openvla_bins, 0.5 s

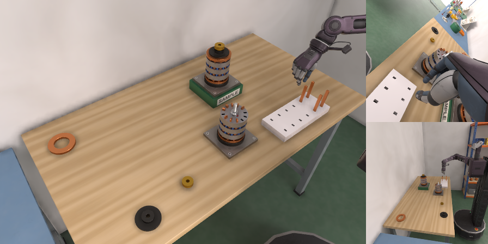R 427 -146 1082, 0 69 72, -81 43 -41, 9, tips 13 24 105, 13 55 105, 5 37 62, -8 34 56, -18 32 50. Base. Camera 891, 0 -69 -72

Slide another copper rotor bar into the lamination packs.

130 127 130 128 128 128 27 128 128 128 128 128 128 128 128 128 128 128 128 128 128 128 148 56 129
